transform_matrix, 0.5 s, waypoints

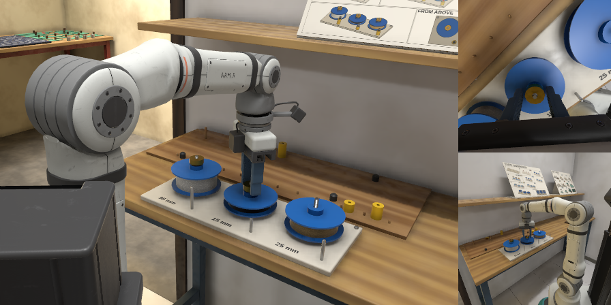R 355 -245 57, 0 0 -100, -97 -24 0, 39. Base. Camera -397 -123 438, 92 -9 -38, -9 -100 3
matrix: 0.236 -0.972 0.003 0.355 -0.972 -0.236 -0.004 -0.245 0.004 -0.002 -1.000 0.057; gripper: 0.039
base: 0.000 0.000 0.000

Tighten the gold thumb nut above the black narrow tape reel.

matrix: 0.275 -0.962 0.003 0.355 -0.962 -0.275 -0.003 -0.245 0.004 -0.002 -1.000 0.058; gripper: 0.019
